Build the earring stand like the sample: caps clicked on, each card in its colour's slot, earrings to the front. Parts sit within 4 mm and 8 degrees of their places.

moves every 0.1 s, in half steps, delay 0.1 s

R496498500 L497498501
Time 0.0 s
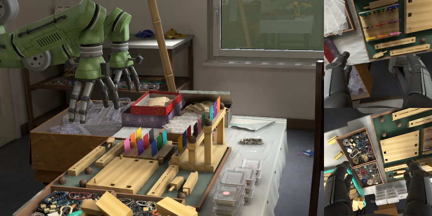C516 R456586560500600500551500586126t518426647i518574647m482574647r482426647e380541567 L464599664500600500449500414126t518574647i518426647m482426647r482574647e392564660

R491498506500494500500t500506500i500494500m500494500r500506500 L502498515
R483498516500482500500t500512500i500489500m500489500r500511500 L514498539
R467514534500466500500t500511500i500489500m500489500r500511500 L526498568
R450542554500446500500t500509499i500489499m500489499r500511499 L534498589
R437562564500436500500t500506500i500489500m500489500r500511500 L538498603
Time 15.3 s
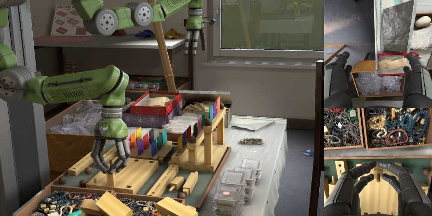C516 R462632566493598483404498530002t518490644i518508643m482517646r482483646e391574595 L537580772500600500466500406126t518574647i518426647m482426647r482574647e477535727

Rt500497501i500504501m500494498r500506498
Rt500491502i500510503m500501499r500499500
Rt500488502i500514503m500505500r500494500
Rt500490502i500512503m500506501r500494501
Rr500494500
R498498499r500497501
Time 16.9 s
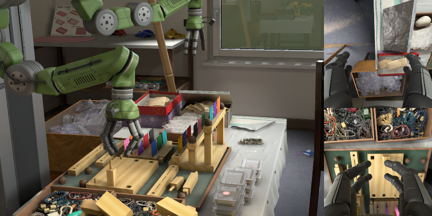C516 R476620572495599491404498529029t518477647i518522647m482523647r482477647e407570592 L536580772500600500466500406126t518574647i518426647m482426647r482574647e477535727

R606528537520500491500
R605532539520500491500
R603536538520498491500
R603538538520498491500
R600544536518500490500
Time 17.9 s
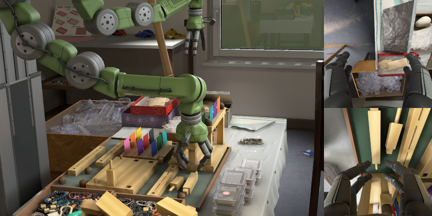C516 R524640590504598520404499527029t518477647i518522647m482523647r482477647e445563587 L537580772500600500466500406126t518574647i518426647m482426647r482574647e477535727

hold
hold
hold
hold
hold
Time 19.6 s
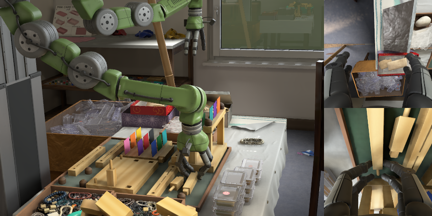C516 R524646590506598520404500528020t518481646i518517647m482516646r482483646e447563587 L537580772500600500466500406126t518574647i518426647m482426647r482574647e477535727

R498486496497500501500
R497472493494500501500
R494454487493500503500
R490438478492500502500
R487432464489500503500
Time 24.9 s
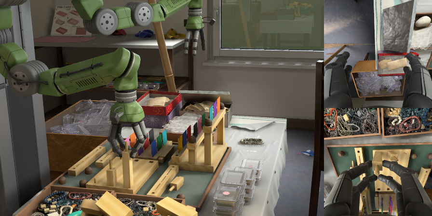C516 R476619569500600500405500531018t518483646i518516646m482507643r482491643e403569591 L537580772500600500466500406126t518574647i518426647m482426647r482574647e477535727

Rt500502499i500497499
Rt500499500i500501500m500501500r500499500
Rt500498500i500501500m500502500r500498500
Rt500498500i500502500m500503500r500497500
Rt500498500i500502500m500503500r500497500
Rt500495500i500506500m500509501r500493501
Rt500494500i500507500m500513502r500489502
Ri500506500m500513503r500488503
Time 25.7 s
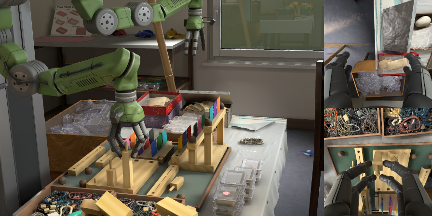C516 R476619569500600500405500531025t518479647i518520647m482511643r482487643e403569591 L537580772500600500466500406126t518574647i518426647m482426647r482574647e477535727

Rm500510502
Rr500495502
Rm500503501r500497501
Rr500498500
R497494501
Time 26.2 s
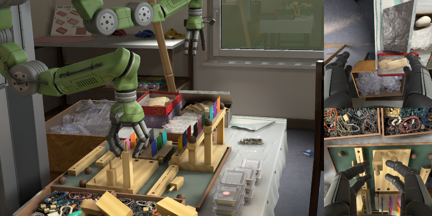C516 R476619569500600500405500531035t518474647i518526647m482526646r482475647e403569591 L537580772500600500466500406126t518574647i518426647m482426647r482574647e477535727

R497484501
R501468503
R507458507
R520470517
R536494529
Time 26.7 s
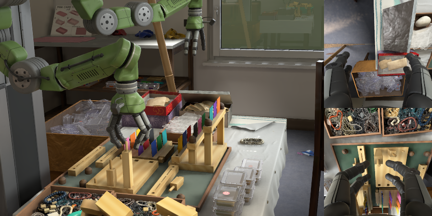C516 R478612571501600500405501531036t518474647i518526647m482526647r482474646e406566591 L536580772500600500466500406126t518574647i518426647m482426647r482574647e477535727

R551524543
R558550550
R563566550
R563576550
R558582550
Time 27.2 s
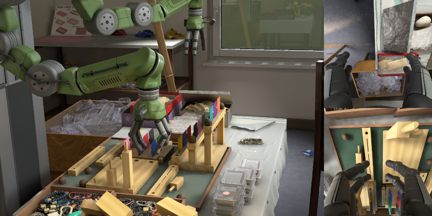C516 R493624582499600500405499531036t518474647i518526647m482526647r482474646e416569591 L537580772500600500466500406126t518574647i518426647m482426647r482574647e477535727

R552582546
R537570532499500497500
R520554517
R507530507
hold
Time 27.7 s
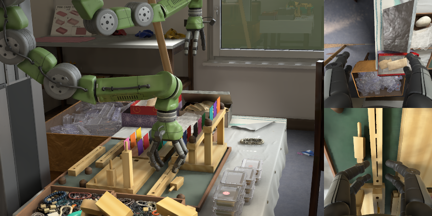C516 R504642592499600500405500531036t518474647i518526647m482526647r482474646e427572594 L537580772500600500466500406126t518574647i518426647m482426647r482574647e477535727

hold
hold
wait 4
R498498499
hold
hold
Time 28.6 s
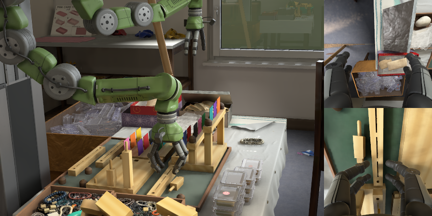C516 R504642591500600500405500531036t518474647i518526647m482526647r482474646e427573594 L537580772500600500466500406126t518574647i518426647m482426647r482574647e477535727

hold
R500512500
R501524503500502500500
R499518502
hold
hold
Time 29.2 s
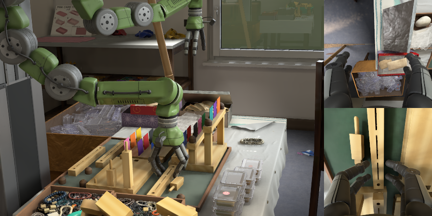C516 R504646592500600500405500532036t518474647i518526647m482526647r482474646e428573594 L537580772500600500466500406126t518574647i518426647m482426647r482574647e477535727

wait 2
R498500499t500503500i500497500m500497500r500502500
R498502499t500505500i500495500m500495500r500505500
Rt500505500i500495500m500495500
Rt500505500i500495500m500495500r500505500
Rt500504500i500496500m500496500r500504500
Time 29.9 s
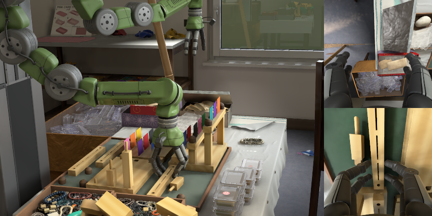C516 R504646592500600500405500532027t518479647i518522647m482522647r482478646e428573594 L537580772500600500466500406126t518574647i518426647m482426647r482574647e477535727

R498496499t500508497i500488496m500488496r500511496
R498488499t500516493i500477490m500477490r500522491
R498472499t500517492i500474488m500475488r500524489
R498440499t500515494i500478491m500478491r500521492
R497410501t500514494m500479491r500520492
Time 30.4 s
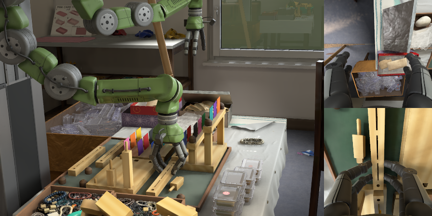C516 R505642592500600500405500532022t518481646i518519646m482519646r482481646e427573594 L537580772500600500466500406126t518574647i518426647m482426647r482574647e477535727

R496390500i500478491
R494386501
R489394503
R477410507t500515494i500477490m500478491r500521491
R461424514
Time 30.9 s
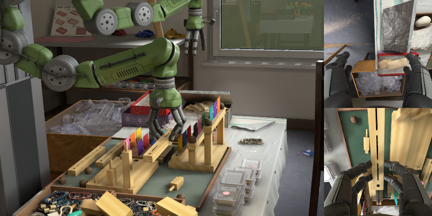C516 R502612593501600500405501532022t518481646i518519646m482519646r482481646e426565594 L537580772500600500466500406126t518574647i518426647m482426647r482574647e477535727

R445436520
R430454525
R418472530
R410496532e421490506 Le502502501
R406518534
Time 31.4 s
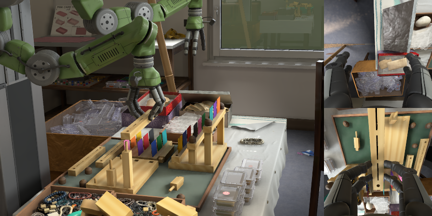C516 R483602600501600500405501532022t518481646i518519646m482519646r482481646e409562596 L536580772500600500466500406126t518574647i518426647m482426647r482574647e477535727

R412540533
R421556529
R437566522
R450576516
R468584511
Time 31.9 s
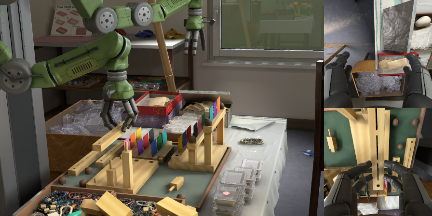C516 R464617607500600500405501532022t518481646i518519646m482519646r482481646e390570594 L537580772500600500466500406126t518574647i518426647m482426647r482574647e477535727

R480586506
R489574503
R494556501
R497530498
hold
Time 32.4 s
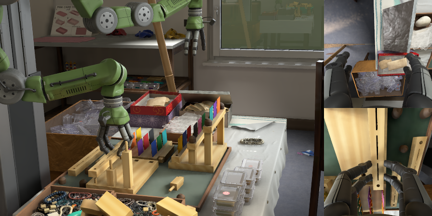C516 R462634608500600500405500532022t518481646i518519646m482519646r482481646e386575594 L537580772500600500466500406126t518574647i518426647m482426647r482574647e477535727

hold
hold
hold
R496502502498498499500
R496506502
R497506501497498501500
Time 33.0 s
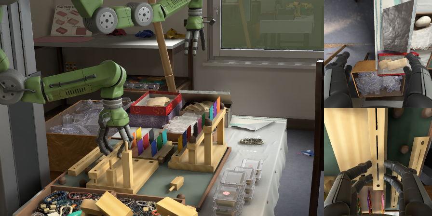C516 R462635609500600499405501531022t518481646i518519646m482519646r482481646e386575594 L537580772500600500466500406126t518574647i518426647m482426647r482574647e477535727

hold
R496502500
R496504500
R498508499
R498510499
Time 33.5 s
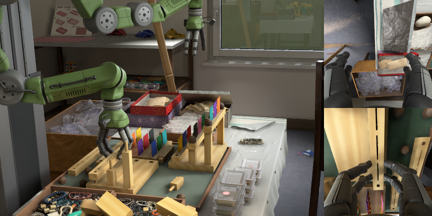C516 R462637609500600498405500530022t518481646i518519646m482519646r482481646e386576594 L537580772500600500466500406126t518574647i518426647m482426647r482574647e477535727

R498508499
R498502499
hold
hold
R498506499
R498514499
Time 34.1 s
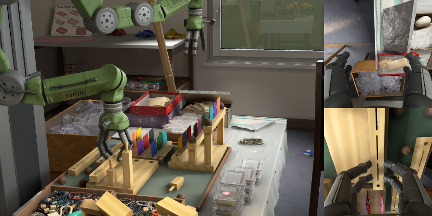C516 R462639609500600498405500530022t518481646i518519646m482519646r482481646e386576594 L537580772500600500466500406126t518574647i518426647m482426647r482574647e477535727

R498512499
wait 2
Rt500512496i500482493m500483494r500516494
Rt500504498i500494498m500494498r500506498
Rt500499500i500501500m500501500r500499500
Rt500499500i500501500m500501500r500499500
Rt500498500i500502500m500502500r500499500
Rt500498500i500502500m500502500r500498500
Rt500497500i500503500m500503500r500497500
hold
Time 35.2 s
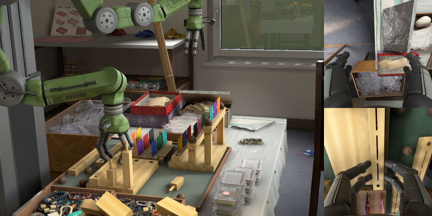C516 R462640609500600498405500530029t518477646i518523646m482522646r482477646e386577594 L537580772500600500466500406126t518574647i518426647m482426647r482574647e477535727

Rt500498500i500503500m500503500
Rr500499500
R498498499t500499500r500499500
R498490499i500501500m500501500
R499482497t500499500
R510472487501502498500r500499500
R527466472
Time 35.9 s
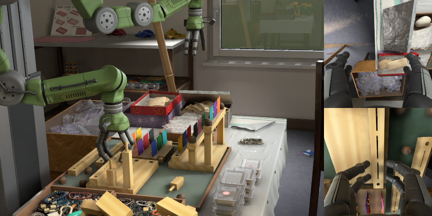C516 R462638608500600498405501530035t518475646i518526646m482525646r482475646e386576594 L537580772500600500466500406126t518574647i518426647m482426647r482574647e477535727

R554468446500504500500
R577476425500506500500
R589486414500508500500
R591494410500508500500
R590502412500508500500
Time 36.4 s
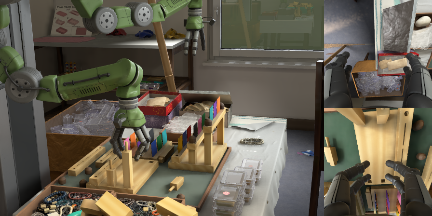C516 R481631591500600499407500535035t518474646i518526646m482526646r482474646e406574594 L537580772500600500466500406126t518574647i518426647m482426647r482574647e477535727

R589508414500508500500
R586520414501506498500
R579532422499506497500
R554540446
R528540473499502497500
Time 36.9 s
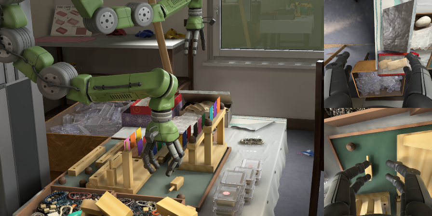C516 R502636570499600501409499541036t518474646i518526646m482526646r482474646e427570587 L537580772500600500466500406126t518574647i518426647m482426647r482574647e477536727

R508526491499502497500
R498508499
hold
hold
Rt500502500i500498500m500498500r500502500
